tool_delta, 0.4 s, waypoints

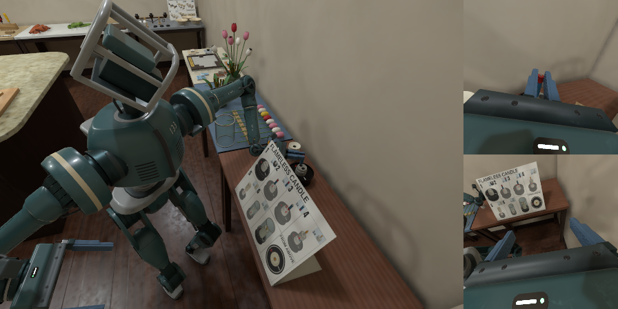R -259 481 159, 85 48 21, 25 -2 -97, 110. L 319 674 719, 95 -9 -29, -29 3 -96, 13. Base. Camera 817, 0 68 73, 100 -1 0

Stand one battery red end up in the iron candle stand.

L494499499503502500488 B500500500
